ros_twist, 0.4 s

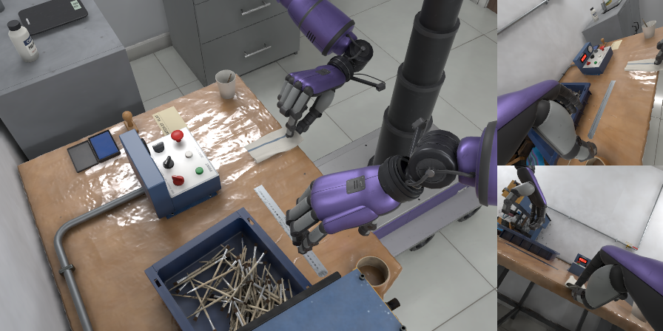R 480 -45 19, 68 23 -69, 71 0 70, 0, tips 27 69 216, 29 95 218, 11 76 127, -17 71 113, -37 69 102. L 631 360 157, 0 0 -100, -82 57 0, 112, tips 26 -13 218, 37 -151 219, 7 -151 219, -22 -152 213, -48 -156 191. Camera 1043 774 1129, -27 -55 -79, -87 50 -5

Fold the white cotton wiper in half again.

right_twist: {linear: {x: -0.007, y: 0.000, z: -0.006}, angular: {x: 0.00, y: 0.00, z: 0.00}}
right_gripper: {position: 0.000}
right_thumb: {thumb_x: 0.001, thumb_y: 0.029, thumb_z: -0.010}
right_index: {index_x: 0.005, index_y: -0.030, index_z: -0.012}
right_middle: {middle_x: -0.002, middle_y: -0.003, middle_z: -0.003}
right_ring: {ring_x: 0.000, ring_y: -0.002, ring_z: -0.001}
right_little: {little_x: -0.001, little_y: 0.001, little_z: -0.003}
left_twist: {linear: {x: 0.000, y: 0.000, z: 0.000}, angular: {x: 0.00, y: 0.00, z: 0.00}}
left_gripper: {position: 0.112}
left_thumb: {thumb_x: 0.000, thumb_y: 0.000, thumb_z: 0.000}
left_index: {index_x: 0.000, index_y: 0.000, index_z: 0.000}
left_middle: {middle_x: 0.000, middle_y: 0.000, middle_z: 0.000}
left_ring: {ring_x: 0.000, ring_y: 0.000, ring_z: 0.000}
left_little: {little_x: 0.000, little_y: 0.000, little_z: 0.000}
